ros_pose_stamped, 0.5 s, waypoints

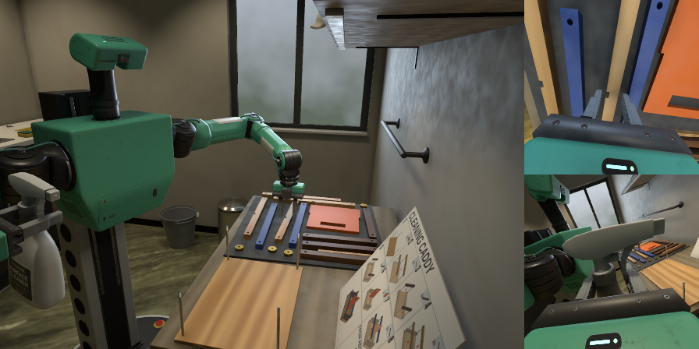R 311 -320 313, -12 99 -1, 98 12 -17, 51. L 414 446 43, 0 0 -100, 96 29 0, 37. Base. Camera 967 -592 581, -51 80 -31, 84 54 0
right_pose: {position: {x: 0.3106, y: -0.3201, z: 0.3134}, orientation: {x: -0.514, y: -0.490, z: -0.422, w: 0.564}}
right_gripper: {position: 0.0510}
left_pose: {position: {x: 0.4139, y: 0.4460, z: 0.0430}, orientation: {x: -0.594, y: -0.805, z: 0.000, w: 0.002}}
left_gripper: {position: 0.0369}
base: {forward: 0.0000, left: 0.0000, turn_left: 0.000}

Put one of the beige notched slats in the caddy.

right_pose: {position: {x: 0.3103, y: -0.3202, z: 0.3140}, orientation: {x: -0.515, y: -0.489, z: -0.421, w: 0.565}}
right_gripper: {position: 0.0461}
left_pose: {position: {x: 0.4142, y: 0.4455, z: 0.0237}, orientation: {x: -0.594, y: -0.805, z: -0.002, w: 0.000}}
base: {forward: 0.0000, left: -0.0002, turn_left: 0.000}
